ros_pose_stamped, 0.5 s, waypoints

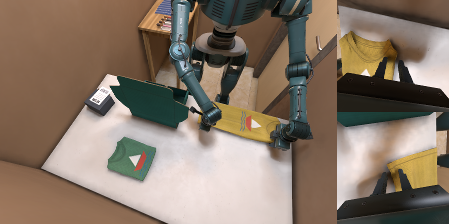R 472 -20 33, -29 -8 -95, -95 10 28, 31. L 499 334 30, -14 5 -99, 98 -11 -14, 31. Base. Camera 878 -81 832, -47 -16 -87, -24 97 -4
right_pose: {position: {x: 0.4722, y: -0.0197, z: 0.0330}, orientation: {x: 0.668, y: -0.729, z: -0.071, w: 0.135}}
right_gripper: {position: 0.0312}
left_pose: {position: {x: 0.4992, y: 0.3342, z: 0.0305}, orientation: {x: -0.744, y: -0.665, z: 0.034, w: 0.067}}
left_gripper: {position: 0.0306}
base: {forward: 0.0000, left: 0.0000, turn_left: 0.000}

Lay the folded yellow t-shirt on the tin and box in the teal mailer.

right_pose: {position: {x: 0.4797, y: -0.0197, z: 0.0434}, orientation: {x: 0.672, y: -0.727, z: -0.064, w: 0.129}}
right_gripper: {position: 0.0371}
left_pose: {position: {x: 0.5052, y: 0.3343, z: 0.0415}, orientation: {x: -0.744, y: -0.665, z: 0.023, w: 0.056}}
left_gripper: {position: 0.0376}
base: {forward: 0.0002, left: -0.0001, turn_left: 0.000}
